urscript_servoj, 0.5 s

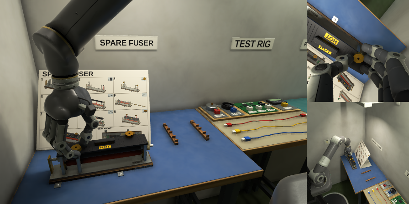R joints -29 49 25 84 -40 61 -82, 500 452 116, 0 0 -100, -59 81 0, 23, tips 0 -22 175, 30 17 177, 0 24 178, -30 18 177. Torso joints 792. Camera 31 351 440, 89 -23 -39, -24 -97 3
servoj([-0.5072, 0.8482, 0.4385, 1.4720, -0.6997, 1.0704, -1.4237])
rq_move(216)
set_thumb([0.000, -0.022, 0.175])
set_index([0.030, 0.017, 0.177])
set_middle([0.000, 0.024, 0.178])
set_ring([-0.030, 0.018, 0.177])
set_torso([0.792])

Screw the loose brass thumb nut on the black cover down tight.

servoj([-0.6483, 0.8137, 0.2247, 1.4707, -0.4828, 1.0299, -0.4589])
rq_move(241)
set_thumb([0.000, -0.017, 0.174])
set_index([0.030, 0.018, 0.177])
set_middle([0.000, 0.018, 0.177])
